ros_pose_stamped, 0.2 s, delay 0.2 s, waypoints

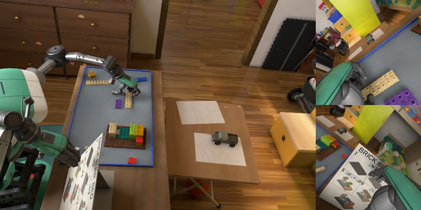R 423 -206 1032, 0 0 -100, 100 0 0, 96, tips 15 -12 123, 21 106 124, 4 106 125, -13 107 122, -28 104 102. L 637 337 811, -1 -1 -100, -100 -1 1, 22, tips 16 -21 106, 17 -73 108, 6 -44 74, -10 -40 66, -21 -39 60. Base. Camera 648 -717 1821, 10 70 -71, 99 -3 11
right_pose: {position: {x: 0.4234, y: -0.2061, z: 1.0321}, orientation: {x: -0.707, y: -0.707, z: 0.001, w: 0.001}}
right_gripper: {position: 0.0960}
right_thumb: {thumb_x: 0.0149, thumb_y: -0.0120, thumb_z: 0.1231}
right_index: {index_x: 0.0211, index_y: 0.1056, index_z: 0.1242}
right_middle: {middle_x: 0.0039, middle_y: 0.1063, middle_z: 0.1253}
right_ring: {ring_x: -0.0125, ring_y: 0.1067, ring_z: 0.1216}
right_little: {little_x: -0.0281, little_y: 0.1044, little_z: 0.1022}
left_pose: {position: {x: 0.6367, y: 0.3366, z: 0.8108}, orientation: {x: 0.712, y: -0.702, z: -0.001, w: 0.005}}
left_gripper: {position: 0.0218}
left_thumb: {thumb_x: 0.0164, thumb_y: -0.0214, thumb_z: 0.1063}
left_index: {index_x: 0.0169, index_y: -0.0725, index_z: 0.1078}
left_middle: {middle_x: 0.0058, middle_y: -0.0439, middle_z: 0.0744}
left_ring: {ring_x: -0.0097, ring_y: -0.0403, ring_z: 0.0664}
left_little: {little_x: -0.0214, little_y: -0.0391, little_z: 0.0597}
base: {forward: 0.0000, left: 0.0000, turn_left: 0.000}

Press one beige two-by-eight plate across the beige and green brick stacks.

right_pose: {position: {x: 0.4232, y: -0.2059, z: 1.0333}, orientation: {x: -0.707, y: -0.707, z: 0.000, w: 0.000}}
left_pose: {position: {x: 0.6367, y: 0.3366, z: 0.8028}, orientation: {x: 0.713, y: -0.701, z: -0.003, w: 0.005}}
left_gripper: {position: 0.0223}
left_thumb: {thumb_x: 0.0164, thumb_y: -0.0213, thumb_z: 0.1063}
left_index: {index_x: 0.0161, index_y: -0.0725, index_z: 0.1073}
left_middle: {middle_x: 0.0058, middle_y: -0.0435, middle_z: 0.0745}
left_ring: {ring_x: -0.0098, ring_y: -0.0405, ring_z: 0.0659}
left_little: {little_x: -0.0213, little_y: -0.0391, little_z: 0.0599}
base: {forward: -0.0004, left: 0.0002, turn_left: 0.000}
